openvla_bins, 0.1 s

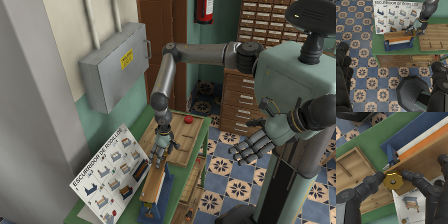R -10 202 1321, 4 78 63, -69 47 -55, 25, tips 0 -21 144, 23 77 145, 0 22 146, -23 80 145. L 223 77 801, -64 35 68, 44 -57 70, 126, tips 0 76 145, 23 -74 147, 0 -74 147, -23 -74 147. Base. Camera 1195, -3 -77 -63

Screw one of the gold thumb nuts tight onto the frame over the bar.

128 128 128 128 127 127 32 128 112 135 128 128 128 128 152 140 128 128 128 128 128 128 128 128 128 255 128 128 128 128 128 128 128 128 128 128 128 128 128 128 128
